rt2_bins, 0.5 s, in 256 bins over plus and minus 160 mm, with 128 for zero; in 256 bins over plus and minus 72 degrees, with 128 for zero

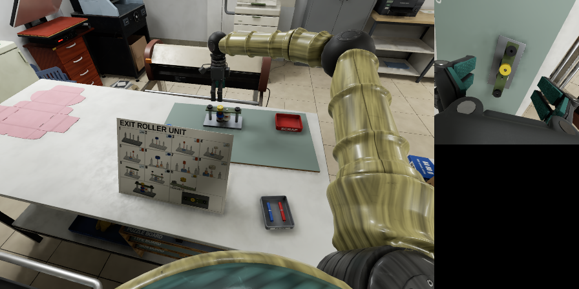R 915 -394 181, -1 1 -100, 85 -52 -2, 112. Base. Head -24 46. Camera 125 -35 726, 64 -28 -72, -41 -91 0

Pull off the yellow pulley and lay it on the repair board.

0 131 124 126 128 128 127 0 128 128 128 128 128
